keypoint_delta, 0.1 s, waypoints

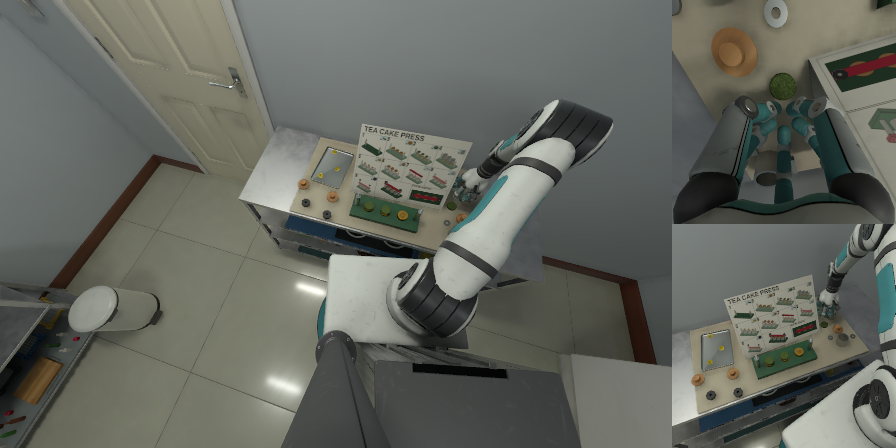R 541 842 509, -10 99 -4, -14 3 99, 21, tips 0 -19 147, 17 -6 146, 11 15 147, -11 15 146, -17 -5 147. Base. Camera 920, 0 92 40, 100 0 0

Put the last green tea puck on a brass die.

R499502486504500497508500511t500498500i502499500m502502500r498502500l497499500 B501500500
